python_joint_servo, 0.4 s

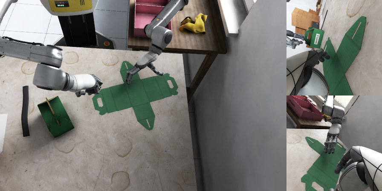R joints 88 35 -62 77 119 -69 -43, 677 37 121, -2 9 -100, -17 98 9, 22, tips 15 23 122, 17 77 123, 7 47 81, -11 43 72. L joints 55 90 -70 129 65 -22 -24, 603 306 21, 57 6 -82, -17 98 -4, 104, tips 6 39 115, 28 -139 114, 7 -142 112, -11 -143 108. Torso joints 450. Base. Camera 1163 76 944, -45 19 -87, 23 97 9
right.servo_j([1.530, 0.618, -1.089, 1.339, 2.070, -1.205, -0.755])
right.gripper.move(0.022)
right.move_thumb(0.015, 0.023, 0.122)
right.move_index(0.017, 0.077, 0.123)
right.move_middle(0.007, 0.047, 0.081)
right.move_ring(-0.011, 0.043, 0.072)
left.servo_j([0.954, 1.568, -1.218, 2.248, 1.131, -0.382, -0.427])
left.gripper.move(0.104)
left.move_thumb(0.006, 0.039, 0.115)
left.move_index(0.028, -0.139, 0.114)
left.move_middle(0.007, -0.142, 0.112)
left.move_ring(-0.011, -0.143, 0.108)
torso.move(0.450)
base.move(0.000, 0.000, 0.000)

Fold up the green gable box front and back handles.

right.servo_j([1.529, 0.618, -1.089, 1.340, 2.069, -1.204, -0.754])
right.move_index(0.017, 0.076, 0.123)
left.servo_j([0.995, 1.584, -1.218, 2.258, 1.195, -0.403, -0.455])
left.move_thumb(0.006, 0.040, 0.114)
left.move_index(0.025, -0.142, 0.112)
left.move_middle(0.007, -0.143, 0.112)
